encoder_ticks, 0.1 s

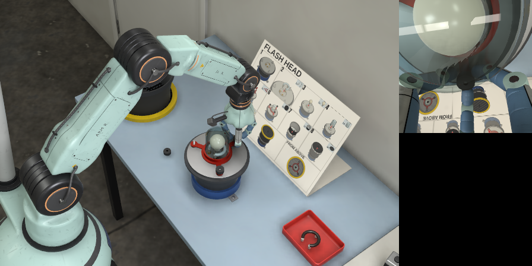R joints 1 32 91 0 49 -54, 529 -12 146, 0 0 -100, 60 80 0, 26, tips 0 -21 146, 19 7 146, -17 14 146. Torso joints 271. Base. Camera -181 -851 1408, 37 55 -75, 83 -56 0
2061,2415,3080,2047,2606,1431,26,0,-21,146,19,7,146,-17,14,146,271,0,0,2048

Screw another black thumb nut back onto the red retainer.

2061,2416,3080,2047,2606,1431,30,0,-24,146,22,10,146,-19,14,146,271,0,0,2048
